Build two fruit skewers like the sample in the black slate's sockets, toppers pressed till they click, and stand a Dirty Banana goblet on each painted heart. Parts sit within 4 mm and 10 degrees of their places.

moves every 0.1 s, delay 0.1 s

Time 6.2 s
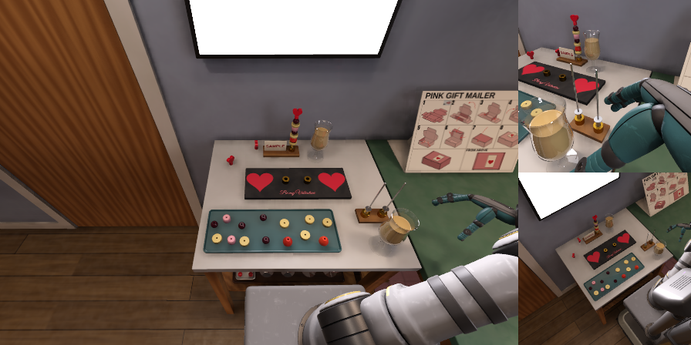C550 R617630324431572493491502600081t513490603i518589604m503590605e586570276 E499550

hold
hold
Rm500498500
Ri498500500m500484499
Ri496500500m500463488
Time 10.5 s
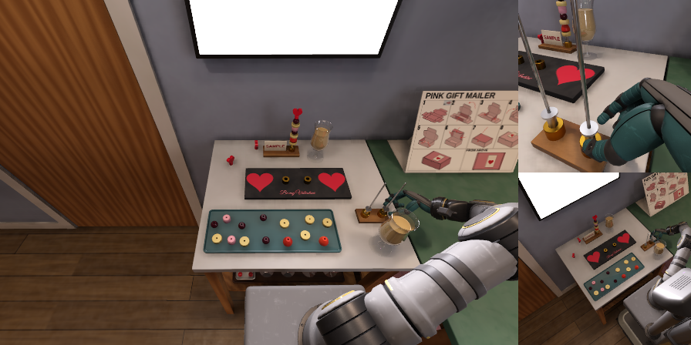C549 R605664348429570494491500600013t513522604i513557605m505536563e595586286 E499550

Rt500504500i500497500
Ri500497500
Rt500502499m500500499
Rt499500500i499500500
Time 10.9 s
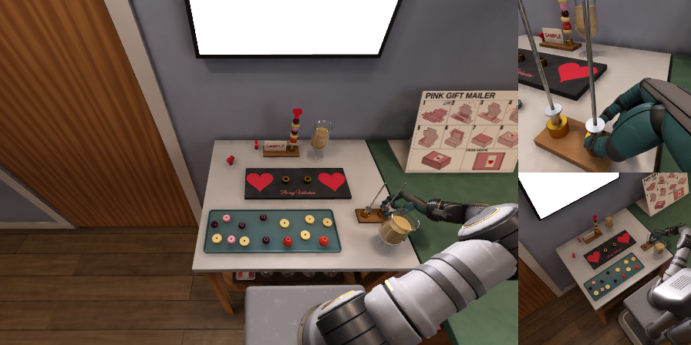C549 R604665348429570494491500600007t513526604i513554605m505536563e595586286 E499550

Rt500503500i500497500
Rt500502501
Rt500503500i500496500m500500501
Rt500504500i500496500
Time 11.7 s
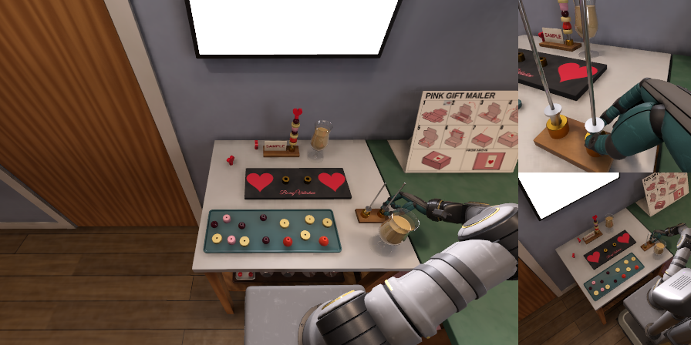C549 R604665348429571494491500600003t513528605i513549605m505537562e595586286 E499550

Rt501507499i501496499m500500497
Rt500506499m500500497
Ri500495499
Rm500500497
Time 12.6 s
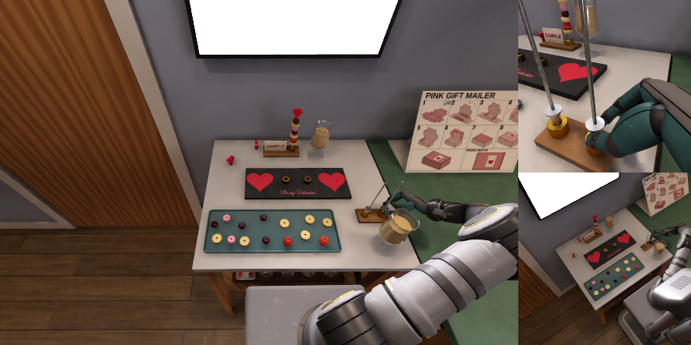C549 R604665348429571494491500600002t513529605i513550605m506537556e594586286 E499550

R500483501
R498477502
R495473505
R488474514
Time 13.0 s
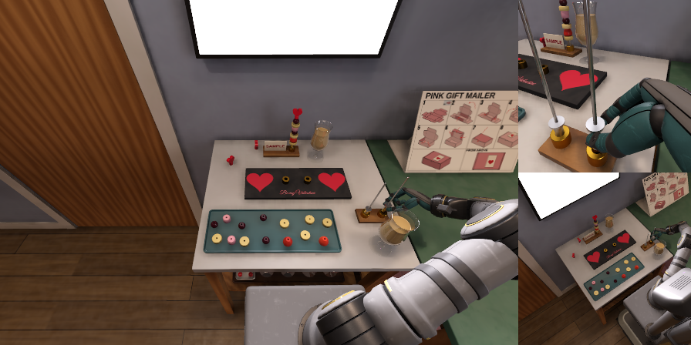C550 R604660348430571494492500600002t513529605i513550605m506537556e593583285 E499550

R480478525500499500500
R471485536
R464490543
R461492547500499500500
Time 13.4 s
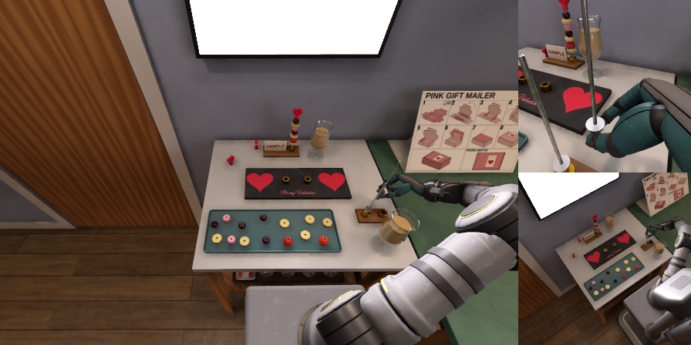C549 R597652357430571493491500600002t513529605i513550605m506537556e589578287 E499550

R459493548
R457494546
R454495543
R451497538500500500500
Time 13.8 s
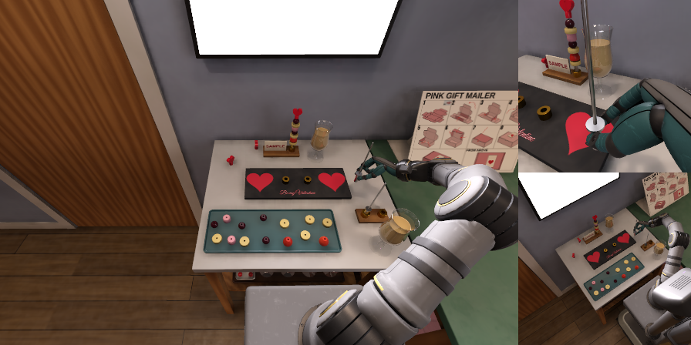C550 R582650373430571492490501599001t513529605i513550605m506537556e584578294 E499550

R447498533500499500500
R444501526
R441503519
R439505511
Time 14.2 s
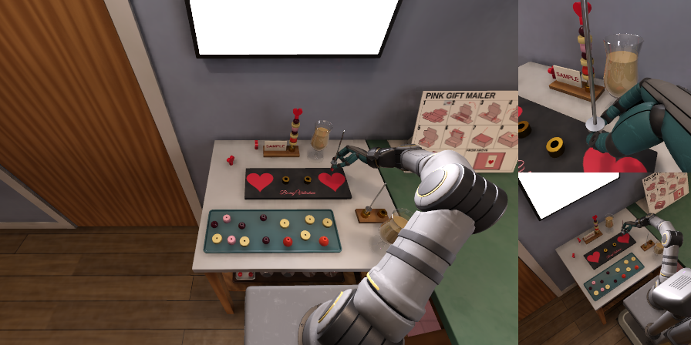C550 R564649384430571491488501599001t513529605i513550605m506537556e579578300 E499550

R439507504
R439509497500499500500
R440511493
R446512490
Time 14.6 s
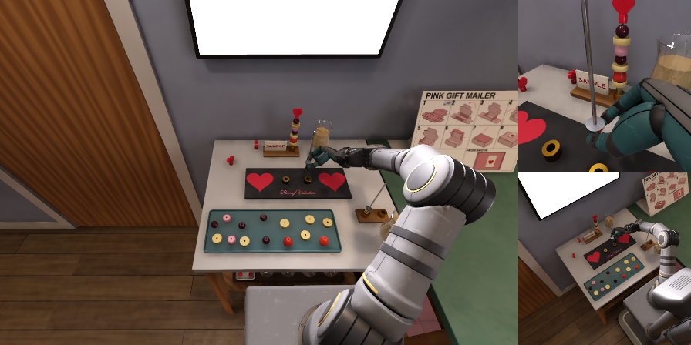C550 R542652385430571491488501599001t513529605i513550605m506537556e573575301 E499550

R455512490
R470514493
R484515496
R493512499
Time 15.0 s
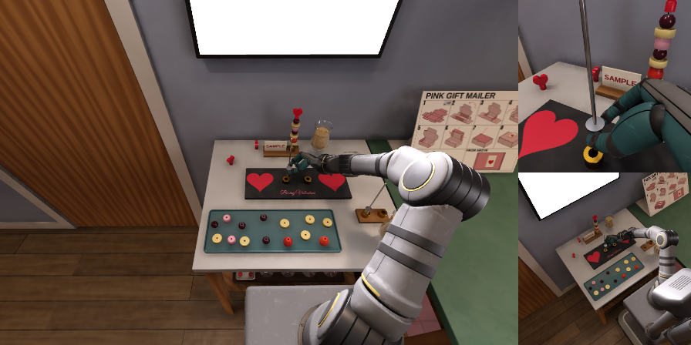C550 R528657382430571491488501599001t513529605i513550605m506537556e571574302 E499550

hold
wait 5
R501499500
hold
hold
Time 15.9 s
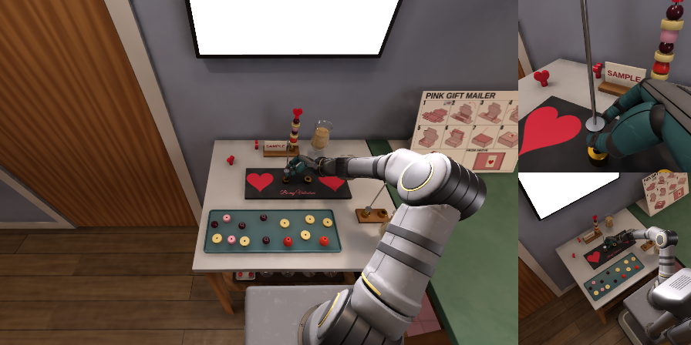C550 R527659382430571491488501599001t513529605i513550605m506537556e572576303 E499550

R501500500
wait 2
R501500499501499500500
hold
R500501499
R500502500
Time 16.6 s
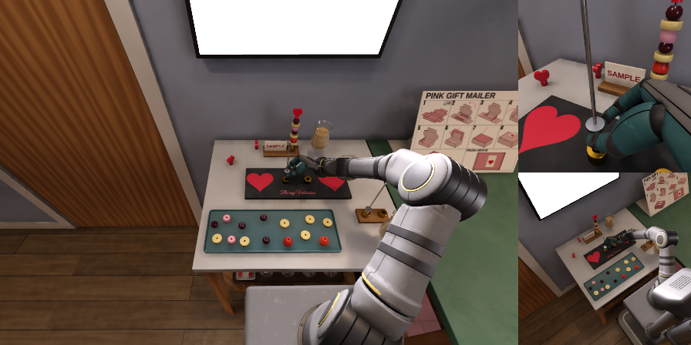C550 R527659382430571491487500599001t513529605i513550605m506537556e572576303 E499550

R500503500
R500504500
R500504500
R500504500
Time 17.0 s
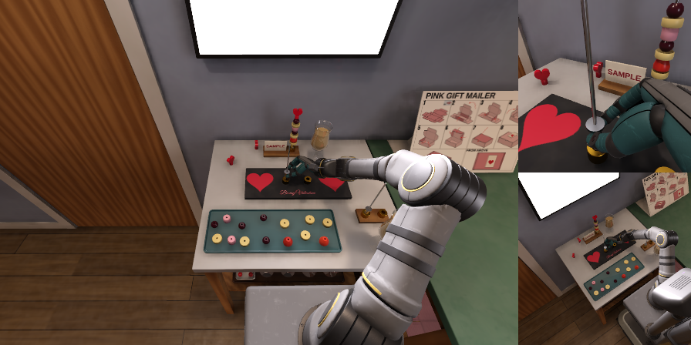C550 R527660382430571491487500599001t513529605i513550605m506537556e573576303 E499550

hold
hold
hold
R500503500
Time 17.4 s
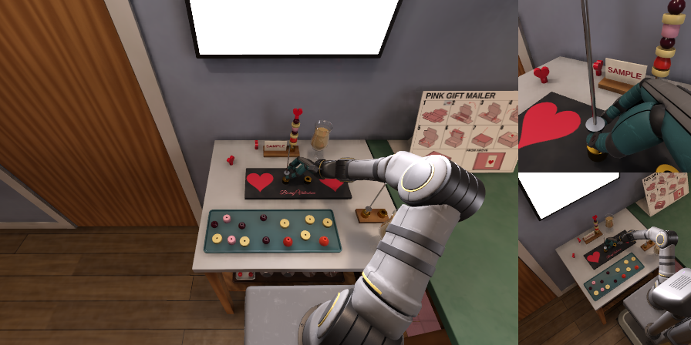C550 R527662382430571491487500599001t513529605i513550605m506537556e573577304 E499550

R500506500
R500508500
R501507501
R501505500t502506498i501494498
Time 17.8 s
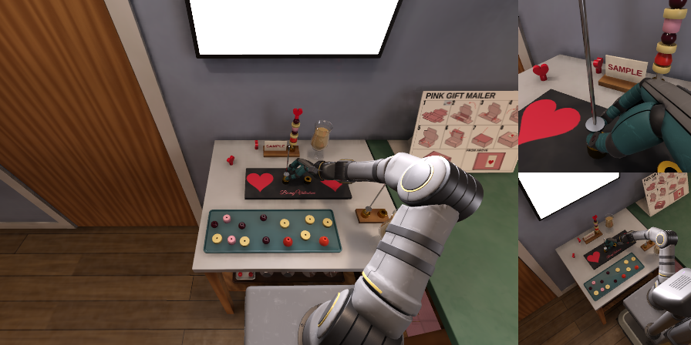C550 R527664382430571491487500599001t513529605i513550605m506537556e574578304 E499550

R500504500t501504499i500496499
R500502500t500501500i500499500
Rt500499500i500501500
Rt500499500i500501500
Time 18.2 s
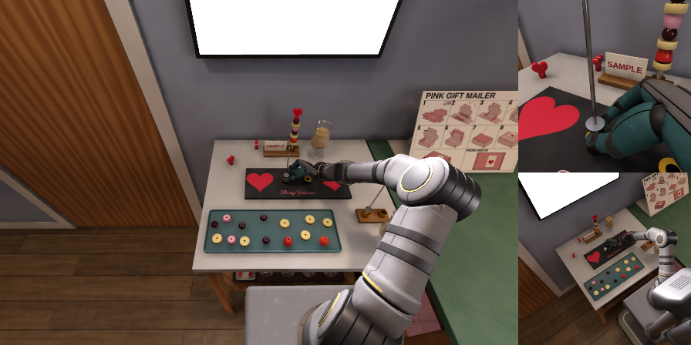C550 R527665382430571491487500599002t513529605i513550606m506537556e574580305 E499550

Rt500498500i500502500
Rt500498500i500503500
Rt500494500i500506500m500500501
Rt500494500m500500502
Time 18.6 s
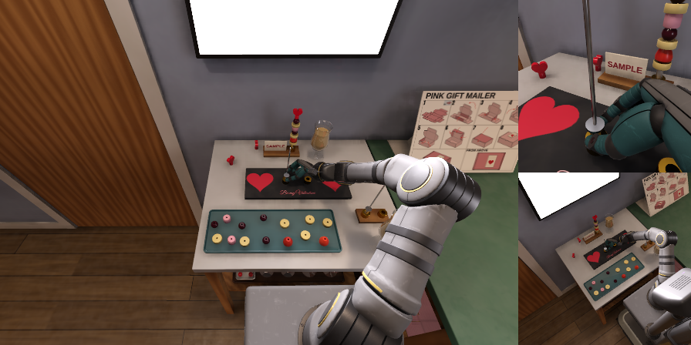C550 R527665382430571491487500599006t513527605i513553606m506537556e574580305 E499550

Rm500501503
Rm500501503
Rm500501503
hold
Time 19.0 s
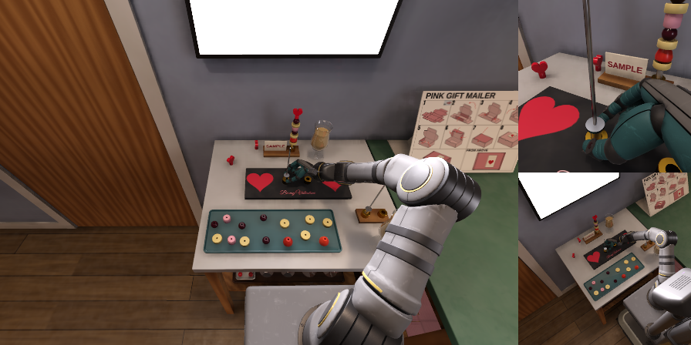C550 R527665382430571491487500599014t513521605i513557606m506537559e574580305 E499550

hold
Rm500500501
hold
Rm500499501
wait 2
R508490499500500499500t500495500i500505500m500500501
R516481498501499499500t500491500i500509500
R521472493501496497500
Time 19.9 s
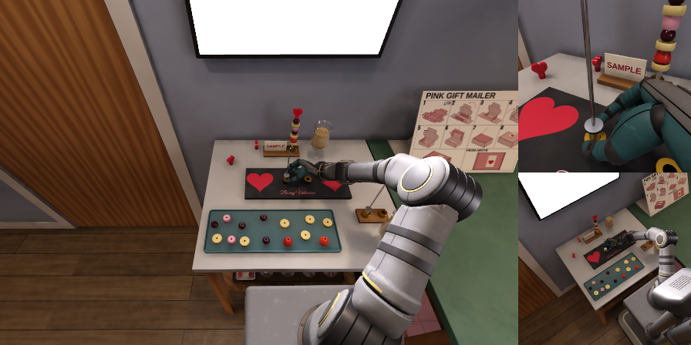C550 R528663382430571491487500599017t513519605i513560606m506537562e574579304 E499550

R520468486501491495500
R516466475501486492500
R510467466502483491500
R503474459502481490500
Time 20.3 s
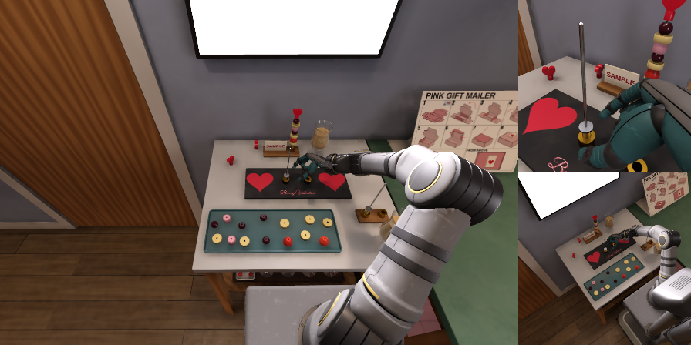C550 R535653376436576485476499597027t512512605i513566606m506537563e571571299 E499550

R497484457503480490500
R490498456504479490500
R484509455504479490500
R479518454505479490500
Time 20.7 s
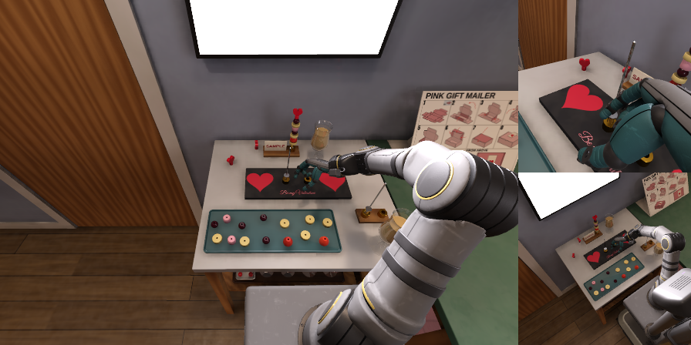C550 R534648361451584475454499589027t512512605i513566606m506537563e566562291 E499550

R478523455505480491500
R480525462505483493500
R485525471504487495500
R490524482502492497500
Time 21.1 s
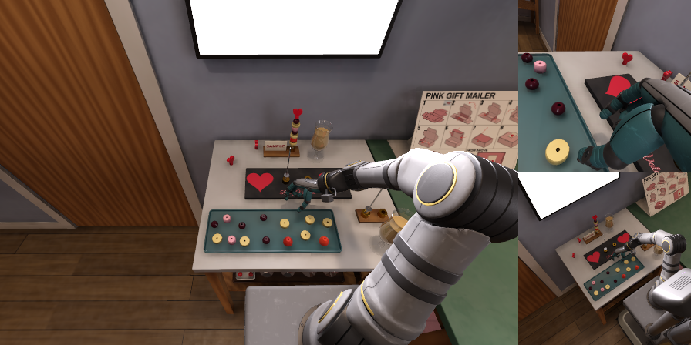C549 R527656346466590472436500576027t512512605i513566606m506537563e564559288 E499550

R495523491501495498500
R498516496
hold
R500502500
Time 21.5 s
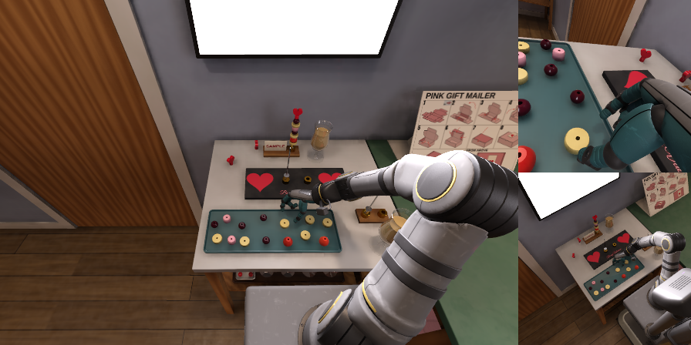C550 R526663342469591471431500572027t512512605i513566606m506537563e566561290 E499550

hold
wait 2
R498507499
R496514497500501500500
R493519495
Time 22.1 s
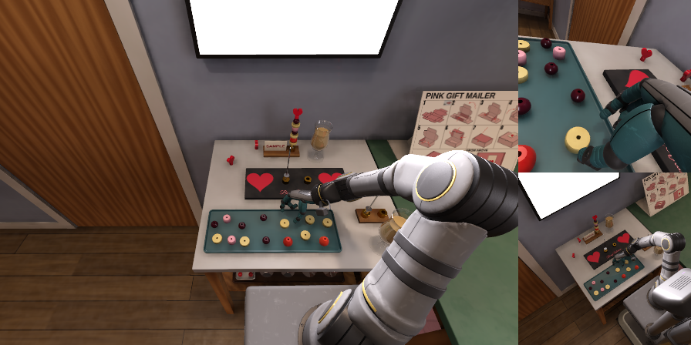C550 R525664342470591471431500572027t512512605i513566606m506537563e566562291 E499550

R493519495t500504500i499497500
R494515495t500505499i500497499
R496511497t500509499i500493499m500500497
R498506498t500502500i500498500m499500500
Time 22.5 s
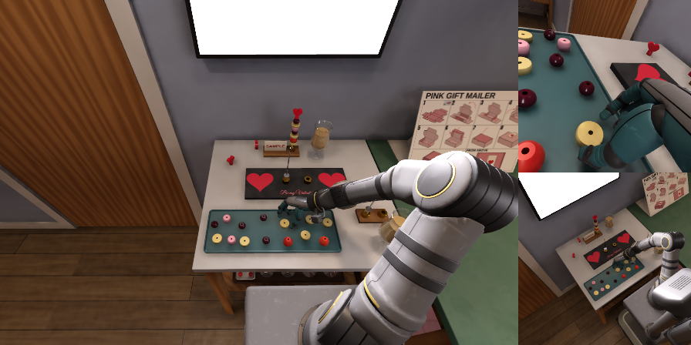C550 R523671341469591471432500573023t513515605i513564605m506537563e569565294 E499550

Rt500505500i500495500m500500499
Rt500497500i500501500m500500501
Rt500501500i500498500m500500501
Rt500503500i500496500
Ri500496500
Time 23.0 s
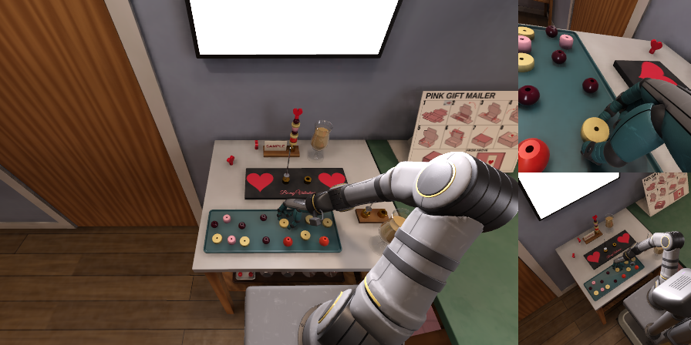C549 R523672340470591471432500573017t513519604i513561605m505537562e570566294 E499550

Rt500504500i500496500
Rt500502500i500498500
Rt500506499i501494499m500500498
Rm500500497
Rt500508498i501492498
Rm500500497
hold
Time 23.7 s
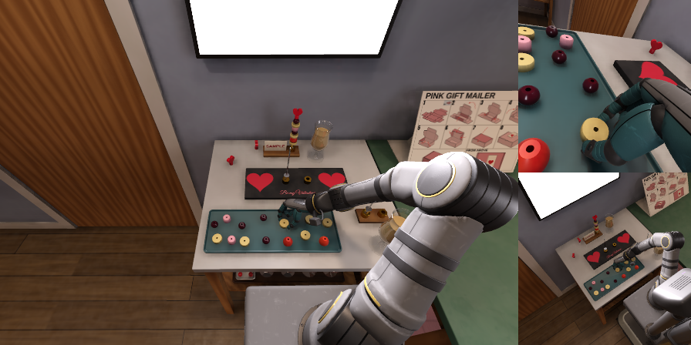C549 R523672340470591471432500573014t513520604i513558605m505537560e570566294 E499550

Ri500494499m500500497
hold
R500498501
R501489502m500500498
R502476504t501506499i501494499
R505462512500503500500t501504499i501496499
